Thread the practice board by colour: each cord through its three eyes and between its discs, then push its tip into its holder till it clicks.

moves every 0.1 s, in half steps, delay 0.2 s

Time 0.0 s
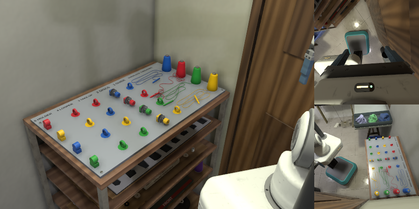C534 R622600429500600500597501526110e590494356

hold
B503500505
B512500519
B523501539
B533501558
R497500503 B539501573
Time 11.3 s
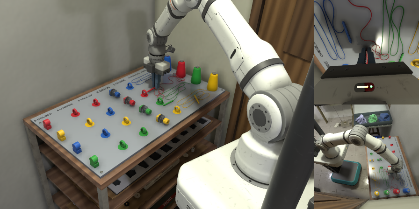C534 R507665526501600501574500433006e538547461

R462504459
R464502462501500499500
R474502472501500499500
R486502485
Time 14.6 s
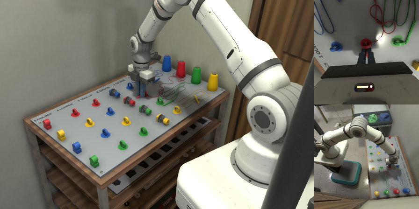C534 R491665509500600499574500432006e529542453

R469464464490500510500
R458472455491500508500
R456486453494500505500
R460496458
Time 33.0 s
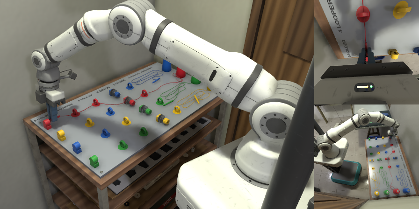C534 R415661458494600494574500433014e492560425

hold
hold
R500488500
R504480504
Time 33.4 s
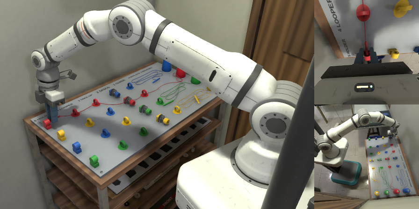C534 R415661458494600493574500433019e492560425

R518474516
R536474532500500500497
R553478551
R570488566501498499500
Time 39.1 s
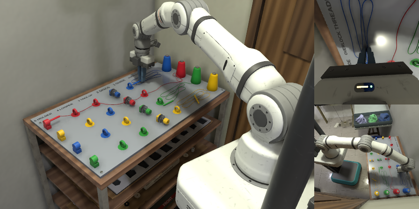C534 R491665542499600498574500432006e532569468

hold
R492500491
R481500480
R467502465501500499500
R460504458503500497500
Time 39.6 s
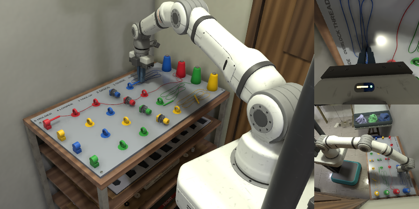C534 R489665540499600498574499432006e531567467

R464502462503500497500
R474500472
R485500484
R492500494500500500529
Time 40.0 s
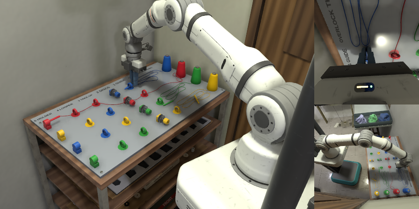C534 R482665532501600500573499432006e526563463

R497500497
hold
hold
hold
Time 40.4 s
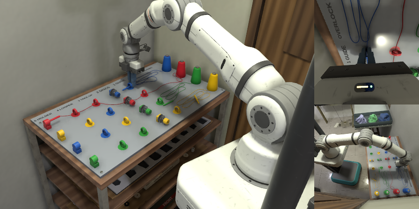C534 R481666531501600500573499432014e525563462

hold
hold
hold
R499500499
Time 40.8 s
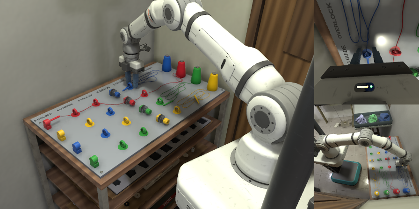C534 R481666531501600500573499432035e525563462

R490500490
R481500480
R477498475
R481498477499500501500
R489500485
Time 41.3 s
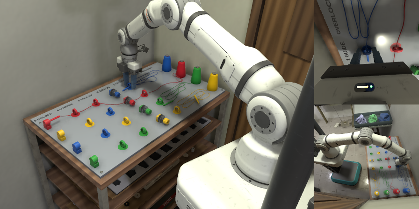C534 R478666527501600500573499432035e523562461

hold
R499500499
hold
hold
hold
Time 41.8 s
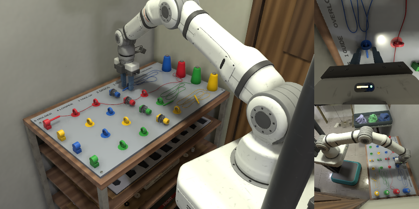C534 R476666526500600499573499432035e523561460

R501502499500498500485
R501504499500498500465
hold
hold
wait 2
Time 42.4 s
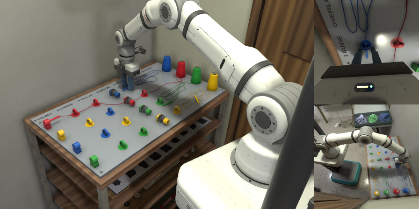C534 R476666525500600499574499433019e523561460

hold
R499498499
R490494490
R482488481
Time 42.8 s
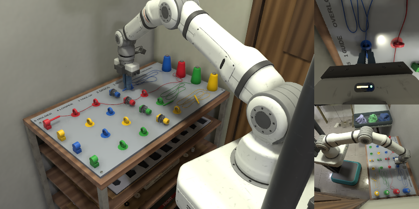C534 R476666525500600499574499433006e523561460

R478474477497500503500
R478462477493500507500
R471462466491500508500
R462472456491500508500
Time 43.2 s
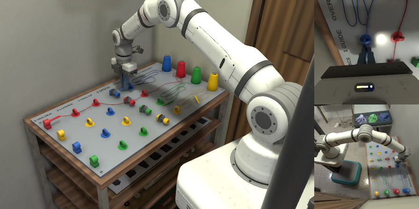C534 R472662522499600498574500433006e522558457

R456484453
R456496453
R456504450
R456512450
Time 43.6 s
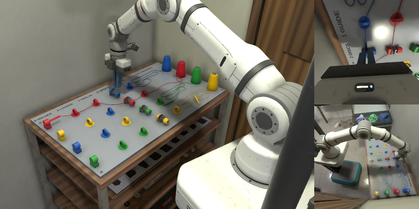C534 R464657513494600493574500433006e518554453

R467524459499500501500
R481532468
R505526470
R522512468
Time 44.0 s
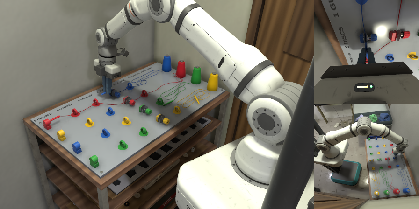C534 R456661503494600493574500433006e514554449

R534498463
R544494459
R550496456
R550500456
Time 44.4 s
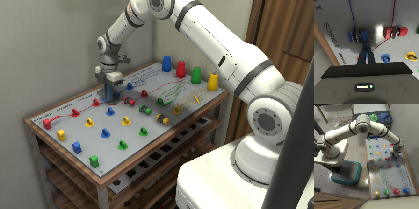C534 R462664496494600493574500433006e516546446

R538506464
R525510477
R510508490
R503502497
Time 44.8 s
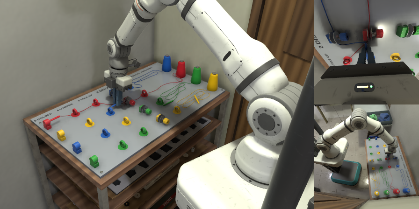C534 R471664487494600493574500433006e519540444

hold
hold
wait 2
R490502490
R481504480501500499500
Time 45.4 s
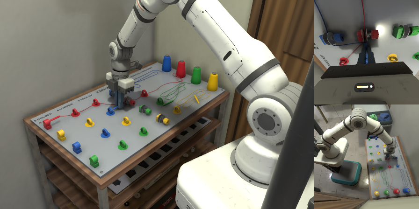C534 R472665487494600493574500433006e519540444

R478504474
R480504475
R486502485
R493500493500502500529
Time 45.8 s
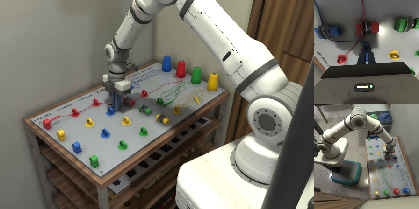C534 R468666483495600493574500433006e517540441

R497500497
R499500499500500500500
R500500500
hold
